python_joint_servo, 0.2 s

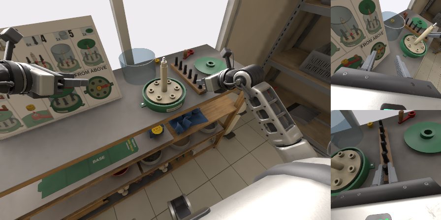R joints -2 34 12 118 -141 65 -1, 489 -350 50, 79 10 -60, 13 -99 0, 12. L joints 71 50 -71 108 -106 43 8, 533 83 155, 52 -63 -57, -77 -64 0, 52. Torso joints 325. Base. Head -23 49. Camera 112 -30 414, 60 -25 -76, -39 -92 0
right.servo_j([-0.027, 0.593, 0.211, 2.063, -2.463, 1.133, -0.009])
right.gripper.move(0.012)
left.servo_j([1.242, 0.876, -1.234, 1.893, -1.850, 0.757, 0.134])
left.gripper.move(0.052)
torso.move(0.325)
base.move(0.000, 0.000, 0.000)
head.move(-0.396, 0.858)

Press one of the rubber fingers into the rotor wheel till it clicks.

right.servo_j([-0.002, 0.612, 0.212, 2.078, -2.440, 1.167, 0.001])
right.gripper.move(0.000)
